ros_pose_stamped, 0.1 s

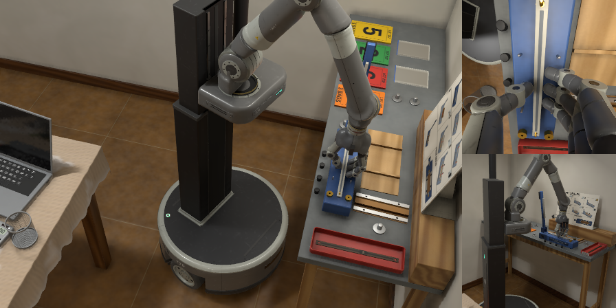R 485 50 79, -3 0 -100, 92 38 -2, 16, tips 0 -22 175, 30 17 178, 0 18 178, -30 18 178. Base. Camera 921 -1196 1495, -40 54 -74, 79 61 2
pose: {position: {x: 0.4847, y: 0.0496, z: 0.0792}, orientation: {x: -0.555, y: -0.832, z: 0.008, w: 0.010}}
gripper: {position: 0.0165}
thumb: {thumb_x: 0.0000, thumb_y: -0.0222, thumb_z: 0.1755}
index: {index_x: 0.0303, index_y: 0.0174, index_z: 0.1778}
middle: {middle_x: 0.0000, middle_y: 0.0175, middle_z: 0.1778}
ring: {ring_x: -0.0303, ring_y: 0.0176, ring_z: 0.1776}
base: {forward: 0.0000, left: 0.0000, turn_left: 0.000}

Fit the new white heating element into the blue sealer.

pose: {position: {x: 0.4846, y: 0.0495, z: 0.0795}, orientation: {x: -0.555, y: -0.832, z: 0.008, w: 0.010}}
gripper: {position: 0.0253}
thumb: {thumb_x: 0.0000, thumb_y: -0.0255, thumb_z: 0.1758}
index: {index_x: 0.0303, index_y: 0.0230, index_z: 0.1779}
middle: {middle_x: 0.0000, middle_y: 0.0231, middle_z: 0.1781}
ring: {ring_x: -0.0303, ring_y: 0.0232, ring_z: 0.1779}
